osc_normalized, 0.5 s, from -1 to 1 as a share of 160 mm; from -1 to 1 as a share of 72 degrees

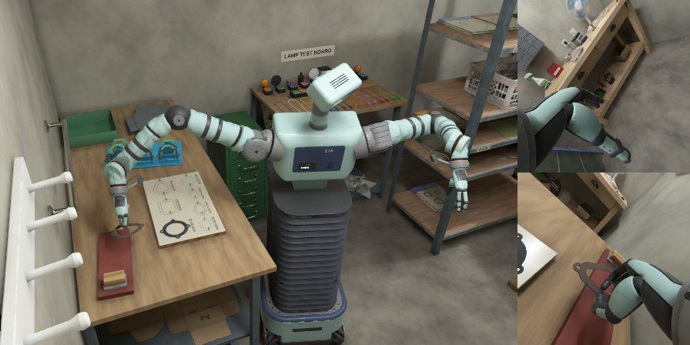R 273 -712 87, 0 0 -100, 100 10 0, 3, tips 15 27 91, 15 48 92, 5 38 54. L 322 458 178, 0 0 -100, -100 0 0, 81, tips 13 10 103, 18 -89 104, 3 -89 105. Base. Camera 1547 -346 1126, -84 7 -54, 8 100 1

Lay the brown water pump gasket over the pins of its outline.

[-0.533, 0.099, 0.002, 0.009, -0.003, 0.289, 1.00, 0.000, 0.000, 0.000, 0.000, 0.000, 0.000, 0.000, 0.000, 0.000, 0.001, -0.002, 0.001, 0.000, 0.000, 0.000, -1.00, 0.000, 0.000, 0.000, 0.000, 0.000, 0.000, 0.000, 0.000, 0.000, 0.000, 0.000, 0.000]
